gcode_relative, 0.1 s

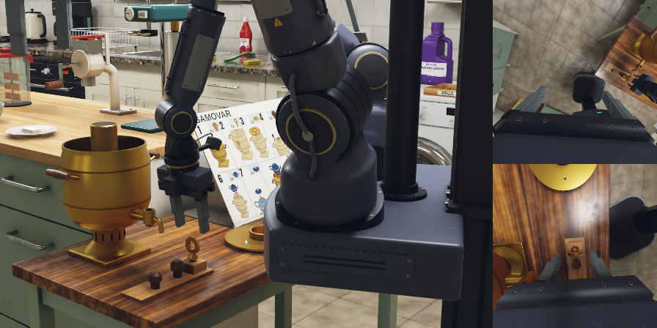R 387 -150 829, -7 -16 -99, -92 40 0, 56. L 461 244 1214, 0 0 -100, 0 -100 0, 110. Base. Camera -104 1183 1289, 26 -94 -23, -96 -27 0

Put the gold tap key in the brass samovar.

T1 G91 G1 X-0.1 Y0.1 Z-4.0
